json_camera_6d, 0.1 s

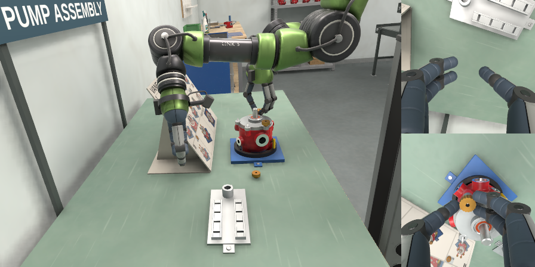R 190 -80 964, 9 91 41, 66 25 -71, 18, tips 0 -21 144, 12 15 146, -12 14 146. L -45 46 676, 9 91 41, 12 40 -91, 30, tips 0 24 145, 12 -23 147, -12 -23 146. Base. Camera 1319, -9 -91 -41
{"right": {"position": [0.190, -0.080, 0.964], "rotation": [0.746, -0.334, 0.576, 0.660, 0.252, -0.708], "gripper": 0.018, "thumb": [0.000, -0.021, 0.144], "index": [0.012, 0.015, 0.146], "middle": [-0.012, 0.014, 0.146]}, "left": {"position": [-0.045, 0.046, 0.676], "rotation": [0.988, -0.131, 0.077, 0.124, 0.400, -0.908], "gripper": 0.030, "thumb": [0.000, 0.024, 0.145], "index": [0.012, -0.023, 0.147], "middle": [-0.012, -0.023, 0.146]}, "base": [0.000, 0.000, 0.000]}

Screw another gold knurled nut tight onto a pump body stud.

{"right": {"position": [0.191, -0.081, 0.964], "rotation": [0.224, -0.418, 0.880, 0.971, 0.019, -0.238], "gripper": 0.023, "thumb": [0.000, -0.023, 0.144], "index": [0.012, 0.017, 0.146], "middle": [-0.012, 0.017, 0.146]}, "left": {"position": [-0.044, 0.045, 0.677], "rotation": [0.988, -0.130, 0.077, 0.124, 0.399, -0.909], "gripper": 0.030, "thumb": [0.000, 0.024, 0.145], "index": [0.012, -0.023, 0.147], "middle": [-0.012, -0.023, 0.146]}, "base": [0.000, 0.000, 0.000]}
